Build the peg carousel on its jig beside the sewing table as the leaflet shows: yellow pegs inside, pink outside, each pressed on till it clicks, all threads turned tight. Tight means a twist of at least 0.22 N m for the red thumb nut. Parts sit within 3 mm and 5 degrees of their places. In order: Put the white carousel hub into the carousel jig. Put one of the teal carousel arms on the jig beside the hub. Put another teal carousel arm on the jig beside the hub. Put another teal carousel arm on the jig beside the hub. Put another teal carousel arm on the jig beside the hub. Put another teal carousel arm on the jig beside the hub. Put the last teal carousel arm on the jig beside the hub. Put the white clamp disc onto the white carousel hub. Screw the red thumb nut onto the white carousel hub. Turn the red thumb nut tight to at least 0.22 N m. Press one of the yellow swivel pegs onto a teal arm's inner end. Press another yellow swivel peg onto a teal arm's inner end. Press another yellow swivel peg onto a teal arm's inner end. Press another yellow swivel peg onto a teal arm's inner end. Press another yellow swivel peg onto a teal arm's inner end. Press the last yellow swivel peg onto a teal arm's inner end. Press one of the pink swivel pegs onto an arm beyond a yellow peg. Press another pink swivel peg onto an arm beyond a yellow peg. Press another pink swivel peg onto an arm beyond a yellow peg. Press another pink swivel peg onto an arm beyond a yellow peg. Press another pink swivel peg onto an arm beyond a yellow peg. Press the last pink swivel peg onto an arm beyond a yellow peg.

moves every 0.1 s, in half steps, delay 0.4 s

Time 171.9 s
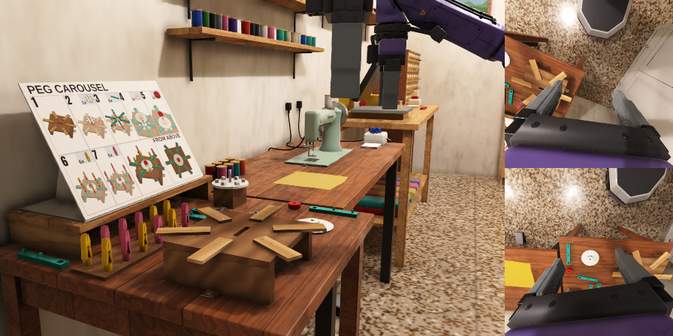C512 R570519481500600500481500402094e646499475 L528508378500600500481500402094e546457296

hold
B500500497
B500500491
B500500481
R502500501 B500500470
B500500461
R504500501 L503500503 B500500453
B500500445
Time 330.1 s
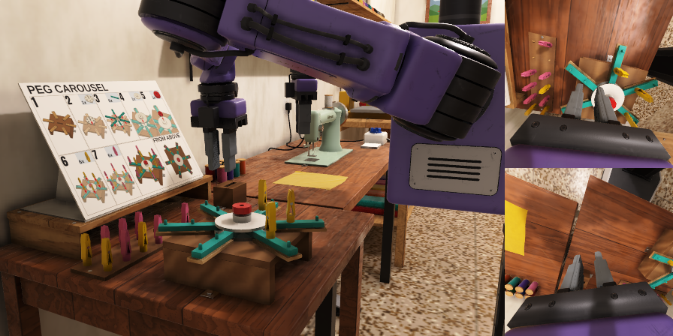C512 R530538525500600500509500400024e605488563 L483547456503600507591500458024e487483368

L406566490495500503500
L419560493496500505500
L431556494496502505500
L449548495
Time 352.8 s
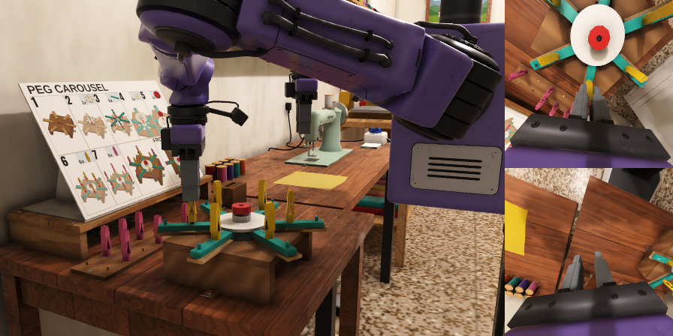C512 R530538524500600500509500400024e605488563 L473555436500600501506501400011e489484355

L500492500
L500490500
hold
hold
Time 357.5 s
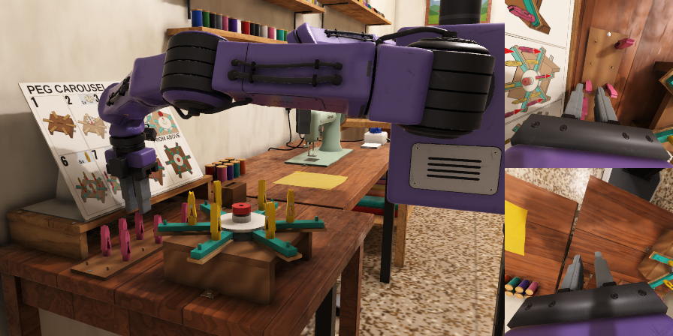C512 R530538525500600500509500400024e605488563 L440572469505599511590500457024e484502395

hold
L500504500
L500502500
L500494500
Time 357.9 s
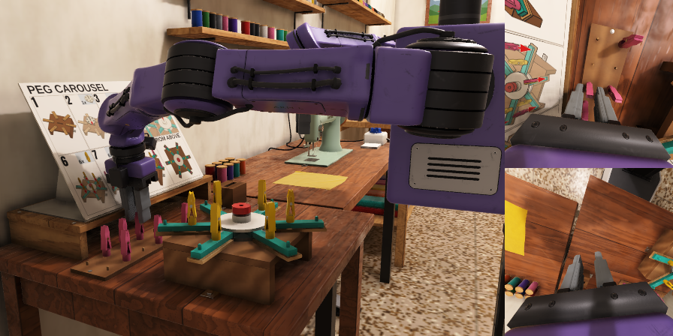C512 R530538525500600500509500400024e605488563 L439576469505599511590500457016e484504396

L500484500
L500462500
L503444500500502500500
L515426495498508499500
L530418489498516499500
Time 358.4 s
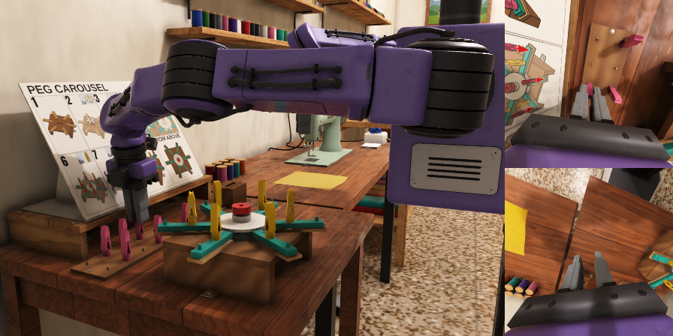C512 R530538525500600500509500400024e605488563 L440576469504599511590501457011e484504395

L548406484498526499500
L564398478501530498500
L575394475501534498500
L583398474498534499500
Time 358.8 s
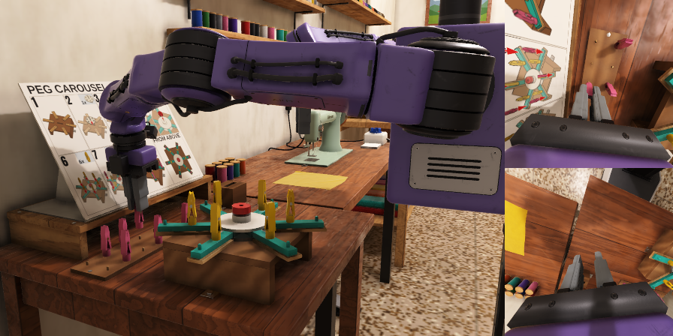C512 R530538525500600500509500400024e605488563 L440568469504599511590501456011e484499394

L593408472498534499500
L601420469498534499500
L612436465498534499500
L619452460497534497500
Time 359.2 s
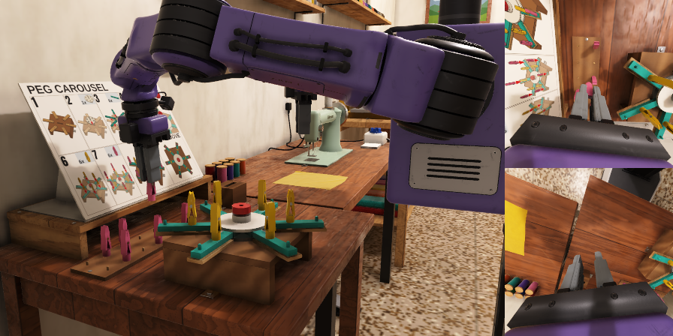C512 R530538525500600500509500400024e605488563 L449552466506599511582502442011e484489385

L625470460497534497500
L628484460497534497500
L629494461498534499500
L630498459500534497500
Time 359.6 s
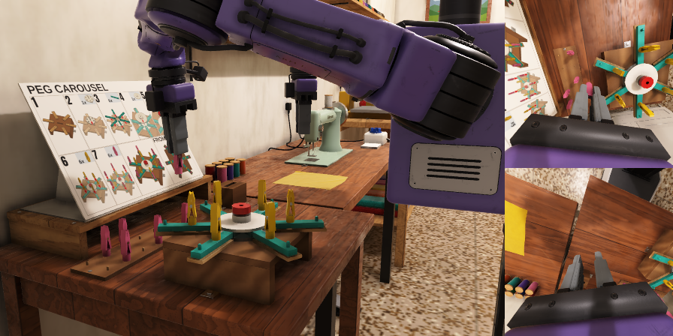C512 R530538525500600500509500400024e605488563 L463539462507599509570502429011e487480375

L629500458500534497500
L629502458500534497500
L626506458498532499500
L621512462498532499500
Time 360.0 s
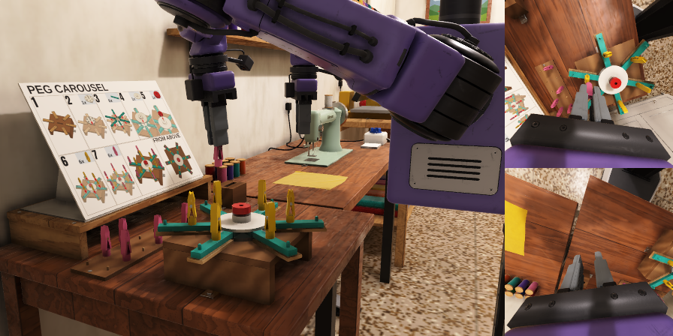C512 R530538525500600500509500400024e605488563 L484534455509599507555501417011e489477367

L610526465498530499500
L594538471498528499500e490516505
L573554476500524497500
L553560482500522497500
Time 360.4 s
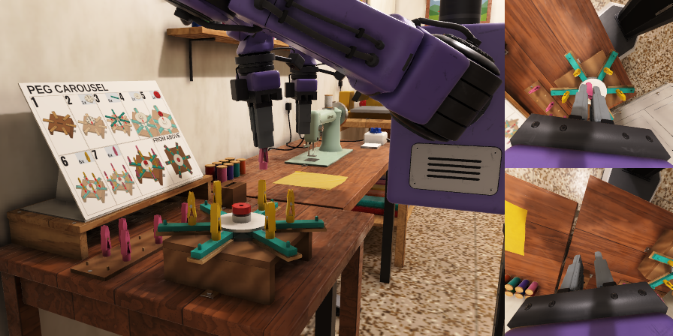C512 R530538525500600500509500400024e605488563 L505534448510599505538501407011e491476361

L533562489501518498500
L521558491500516500500
L511548496
L507538498500506500500
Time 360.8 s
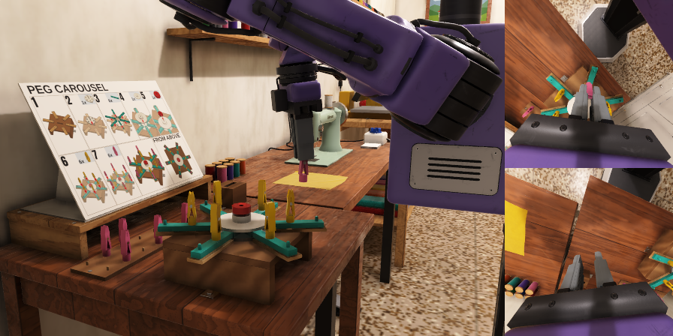C512 R530538525500600500509500400024e605489563 L525540442511599502520500402011e490477362

L503522500
L501512498500502500500
hold
hold
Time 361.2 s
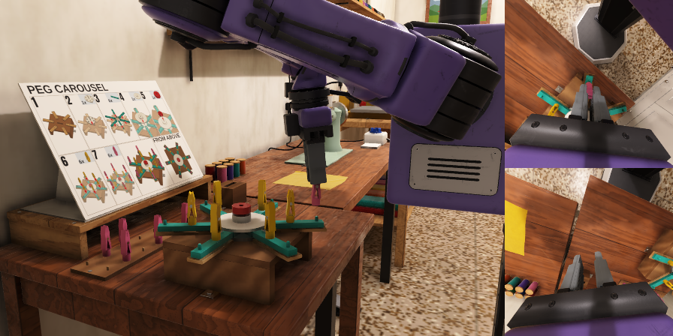C512 R530538525500600500509500400024e605489563 L529549440511599502511500401011e488481364

hold
L500504500
L499508502
L499512502
